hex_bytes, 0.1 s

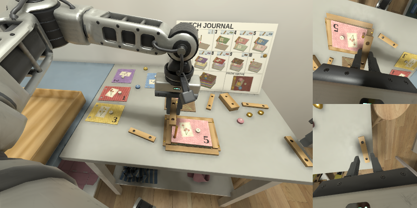R 472 374 203, 0 100 0, 100 0 1, 32. L 53 320 284, 0 100 0, -99 0 12, 19. Base. Head 25 46. Camera 438, 0 72 70, 100 0 0

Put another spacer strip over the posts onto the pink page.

800800800800800800B4981E7C9818800800800FF2800800800800800
